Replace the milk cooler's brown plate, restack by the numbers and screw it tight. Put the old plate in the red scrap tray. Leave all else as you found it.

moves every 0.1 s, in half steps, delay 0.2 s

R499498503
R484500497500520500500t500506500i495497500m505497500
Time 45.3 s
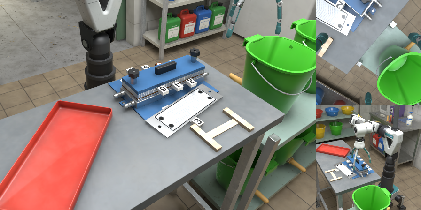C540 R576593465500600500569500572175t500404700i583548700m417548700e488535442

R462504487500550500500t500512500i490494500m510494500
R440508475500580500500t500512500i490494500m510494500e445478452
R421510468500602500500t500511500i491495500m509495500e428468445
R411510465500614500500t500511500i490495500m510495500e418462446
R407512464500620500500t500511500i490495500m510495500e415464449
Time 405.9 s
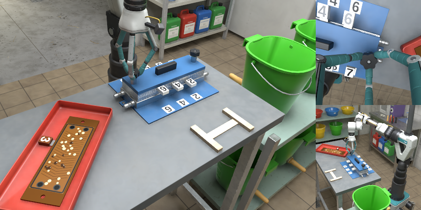C540 R491623434500600501408500461024t500482697i517509699m485511698e401556444

R501494502499496498500t500499500i501500500m500501500
R501494502498492501500t500499500i501501500m499501500
R501496504498490501500t500498500i501501499m499500499
R501496504500490500500t500498500i502501500m499501500
R499482504t500495500i505503500m496502499
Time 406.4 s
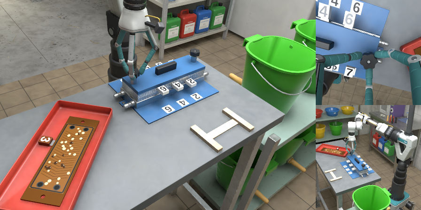C540 R491622434500600500409500459030t500480698i519510699m482513699e400556444

R499454503500496500500t500488501i510506500m489505500
R499420503t500482501i514508500m485507500e504474505
R501392504t500485501i512507500m487506501e509458508
R499374504t500492501
R498368507t500497501
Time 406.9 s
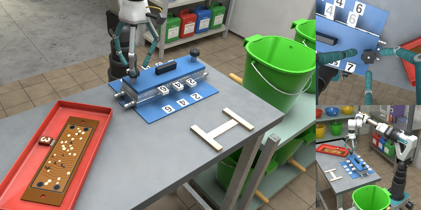C540 R491614433500600500410500456059t500464699i531517699m469518699e401554445

R494376514501484502500
R487396527501458502500
R484422536501436502500
R480448538500428500500e488494508
R485470532500438500500
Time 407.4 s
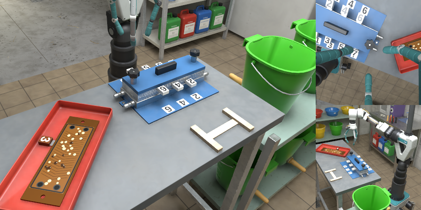C540 R490591436500600500417500445069t500458700i536520699m465521699e403545446

hold
hold
R499496504
hold
hold
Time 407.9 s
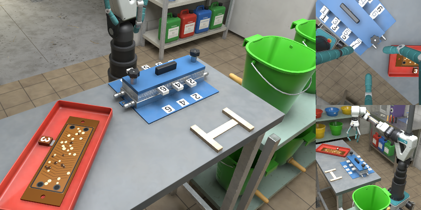C540 R488586440500600500439500421069t500458700i536520699m465521699e402543447

hold
R499498504
hold
hold
hold
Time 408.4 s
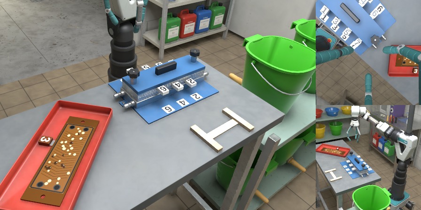C540 R488586440500600500439500421069t500458700i536520699m465521699e402543447

hold
hold
hold
hold
hold
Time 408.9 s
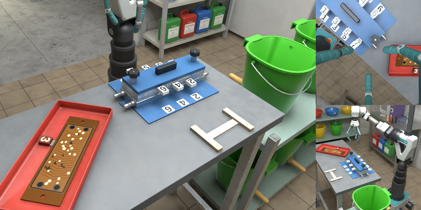C540 R488586440500600500439500421069t500458700i536520699m465521699e402543447

done
